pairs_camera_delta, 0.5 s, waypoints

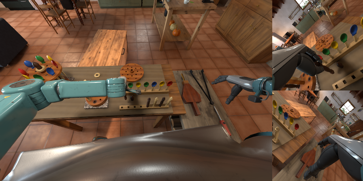R 432 6 485, 0 52 85, -13 -85 52, 96, tips 15 -12 123, 21 106 124, 4 106 125. L -71 -2 574, 0 51 86, 12 85 -51, 11, tips 14 -32 124, 22 -57 126, 4 -58 125. Base. Camera 682, 0 -52 -85

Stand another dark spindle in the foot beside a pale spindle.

R: position x=+0 y=+0 z=+0 | L: position x=-172 y=-68 z=+24 rotation rx=+0.5 ry=-12.5 rz=-20.5 grip=-11 thumb thumb_x=+3 thumb_y=-12 thumb_z=-4 index index_x=-2 index_y=+8 index_z=-3 middle middle_x=+0 middle_y=+4 middle_z=-2
